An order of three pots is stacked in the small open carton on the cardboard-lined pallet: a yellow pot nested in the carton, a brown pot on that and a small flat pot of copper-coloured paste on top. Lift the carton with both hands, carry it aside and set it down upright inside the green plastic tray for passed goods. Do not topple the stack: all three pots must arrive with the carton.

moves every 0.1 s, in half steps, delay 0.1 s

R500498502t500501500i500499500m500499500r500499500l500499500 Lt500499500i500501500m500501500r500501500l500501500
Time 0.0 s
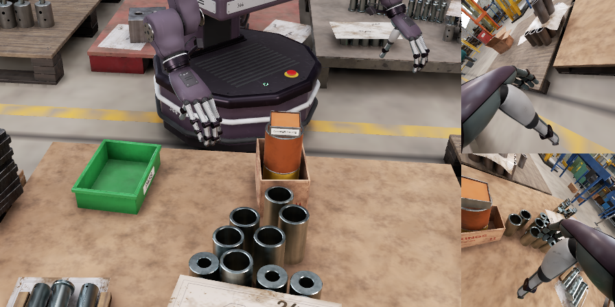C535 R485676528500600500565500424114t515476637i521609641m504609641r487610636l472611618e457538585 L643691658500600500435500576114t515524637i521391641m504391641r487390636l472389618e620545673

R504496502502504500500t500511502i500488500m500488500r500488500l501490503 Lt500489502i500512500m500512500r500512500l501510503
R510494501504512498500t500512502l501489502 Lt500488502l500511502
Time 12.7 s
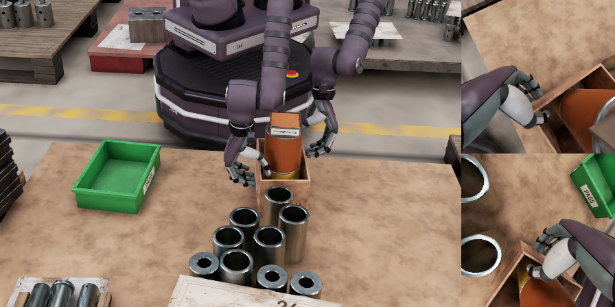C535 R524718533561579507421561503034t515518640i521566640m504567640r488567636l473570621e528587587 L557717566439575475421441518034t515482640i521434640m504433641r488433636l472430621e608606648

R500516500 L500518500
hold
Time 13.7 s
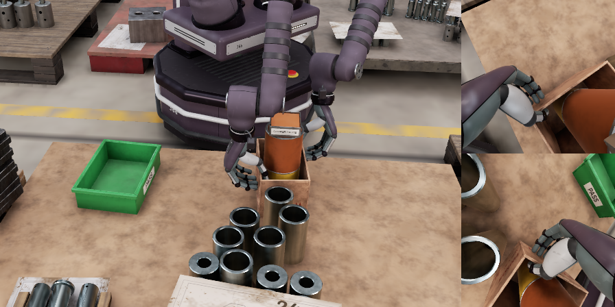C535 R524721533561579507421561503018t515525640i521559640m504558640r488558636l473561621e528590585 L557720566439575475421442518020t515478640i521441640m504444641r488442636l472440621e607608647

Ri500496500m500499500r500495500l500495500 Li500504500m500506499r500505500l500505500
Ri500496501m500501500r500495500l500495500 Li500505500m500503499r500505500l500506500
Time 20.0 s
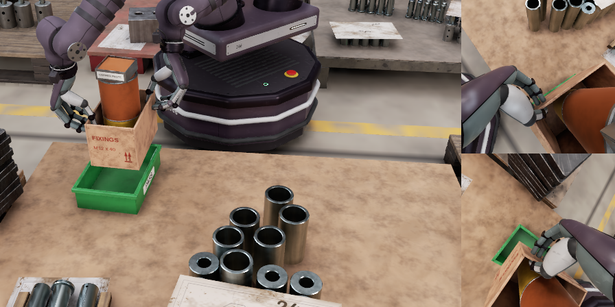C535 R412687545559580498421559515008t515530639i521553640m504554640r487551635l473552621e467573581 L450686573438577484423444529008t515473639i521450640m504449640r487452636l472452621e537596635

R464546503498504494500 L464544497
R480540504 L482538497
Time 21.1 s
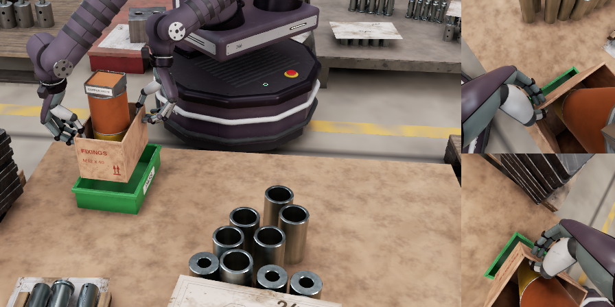C535 R406697545559580497421559516008t515530639i521553640m504554640r487551635l473552621e460582578 L444696573438577485423444530008t515473639i521450640m504449640r487452636l472452621e529606636

R504532500 L502532500t500478493m500510495r501504498
R504546500 L502546500
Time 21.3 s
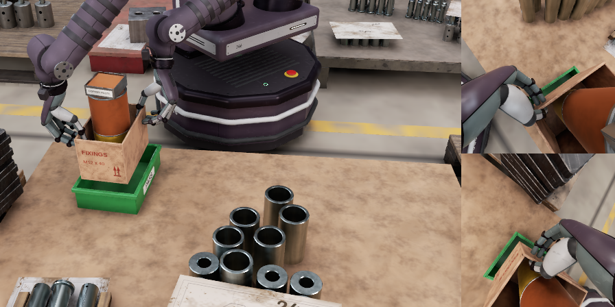C535 R406698545559580497421559516008t515530639i521553640m504554640r487551635l473552621e460583577 L444697573438577485423444530008t515473639i521450640m504449640r487452636l472452621e529606636

R502556500 L500554500
R502562500 L500560500
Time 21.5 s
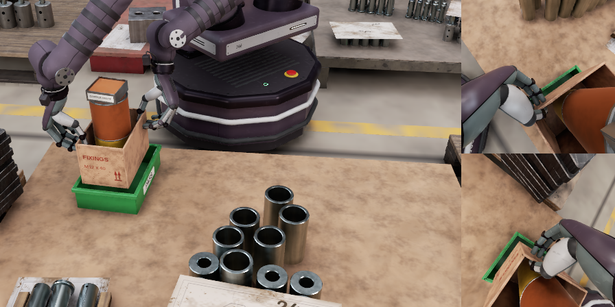C535 R406701545559580497421559516008t515530639i521553640m504554640r487551635l473552621e460585577 L444700573438577485423444530008t515473639i521450640m504449640r488452636l472452621e529609636

R502560502 L498560502
R502556502 L500556502
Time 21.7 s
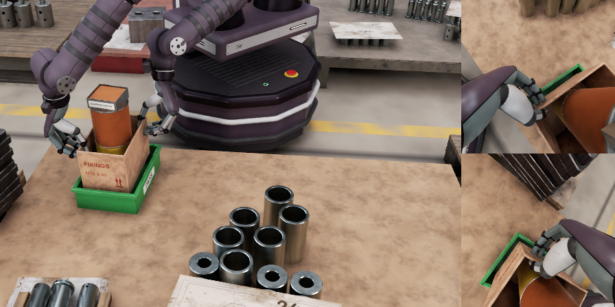C535 R406707545559580497421559516008t515530639i521553640m504554639r487551635l473552621e459589575 L444706573438577485423444530008t515473639i521450640m503449639r488452636l472452621e528612636

R502548502 L500546502
R502538502e485540493 L500538500
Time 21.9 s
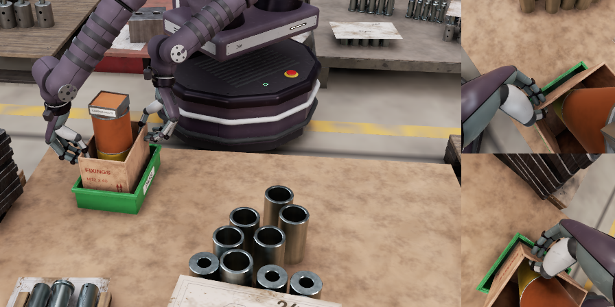C535 R406712545559580497421559516008t515530639i521553640m504554640r487551635l473552621e458593574 L444711573438577485423444530008t515473639i521450640m503449639r488452636l472452621e527616636

R500528502 L498528500
R500520500 L498520500
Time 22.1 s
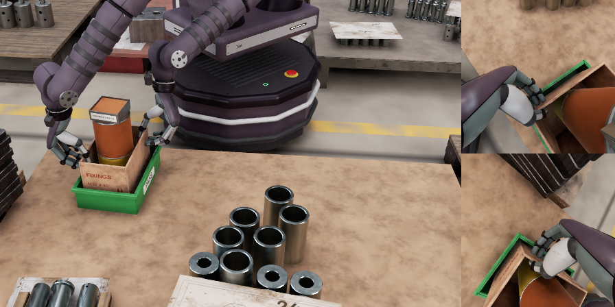C535 R406716545559580497421559516008t515530639i521553640m504554640r487551635l473552621e457596574 L444715573438577485423444530008t515473639i521450640m503449639r488452636l472452621e526618636

R500512500 L498512500
R502506500 L498506502
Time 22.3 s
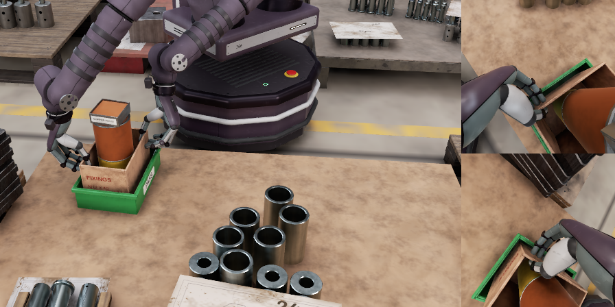C535 R406718545559580497421559516008t515530639i521553640m504554639r487550635l473552621e457598573 L444717573438577485423444530008t515473639i521450640m503449640r488452636l472452621e525620636

R502504502 L498502502
hold
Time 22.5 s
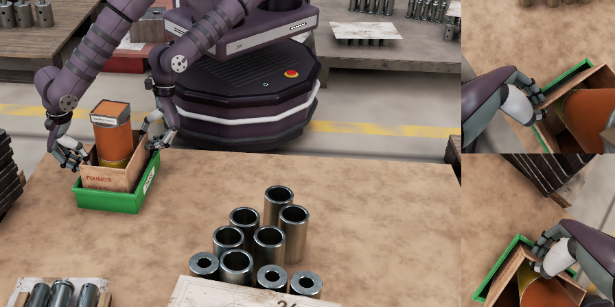C535 R406718545559580497421559516008t514530639i521552640m504554639r487550635l473552621e457598573 L444718573438577484423444530008t514473639i521450640m503449639r488452636l472452621e525621636

Lr500503499
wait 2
R504504500t500510497i499493497m501495497r500499500 L498500502t501488498i499507497m501505498r500501499
Rt500501500i500500501m500500501r500500501 Lt500499500i500500501m500501500r501500500
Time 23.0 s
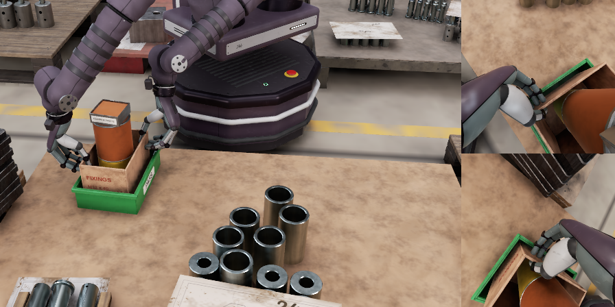C535 R406719545559580497421559516008t514529639i521552639m504553639r488550635l473552621e457599573 L444718573438577484423444530008t514473639i521451640m503449639r487452636l472452621e525621636

R504502500t500498500i500502500m500502500r500502500l500502500 Lt500502500i500498500m500498500r500498500l500498500
Rt500497500i500505500m499505501r500505500l500505500 Lt500503499i500496500m500496500r500496500l500495500
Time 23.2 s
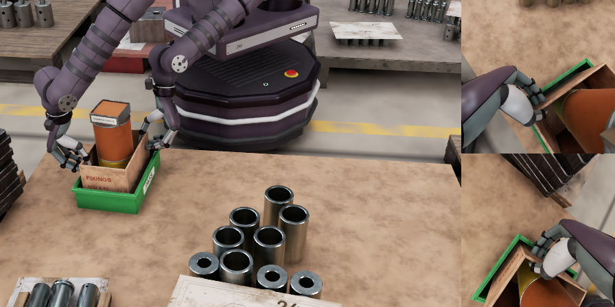C535 R406719545560580497421559516009t514528639i521552639m504553639r487550635l473552621e457599573 L444718573438577484423444530010t514475639i521450640m504449639r487452636l472452621e525621636

R504500502t501491500i500513500m500510500r500514500l500511500 L498498502t500509500i500487500m500491500r500489500l500484500
Rt501489501i500515501m500513501r500512500l500516500 L500498502t501511500i500483500m500488500r499480501
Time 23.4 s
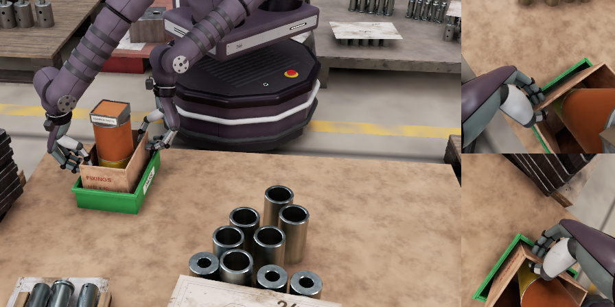C535 R406719544561579497422560516014t514526639i521554639m504555639r487552635l473554621e456599573 L444718573436576485424442531014t514476639i521448640m503447639r487450636l472449621e526621636

R500494502t501493501i500510501m501509501r500511500l500512500 L502496502t501505501i500486500m500488501r500485500
R500490502t500498500i500502500m500503501 L504492500t501499500i500495500m500493501r500493500l500492500
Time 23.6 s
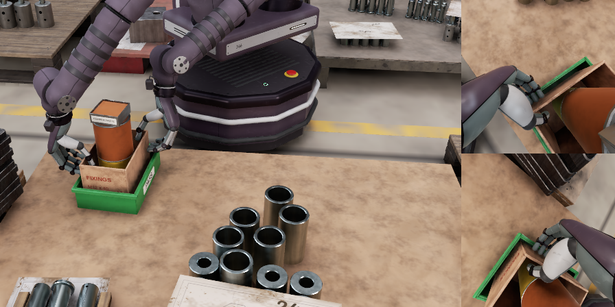C535 R406719545561579496422561516034t515517640i521567640m504566640r487563635l473566621e456599573 L443718573436575485425442531034t515485639i521434640m503437639r487435636l472436621e526621636

R500484502t500501500i500499500 L502486500i500501500m501498501
R498474500 L502476500
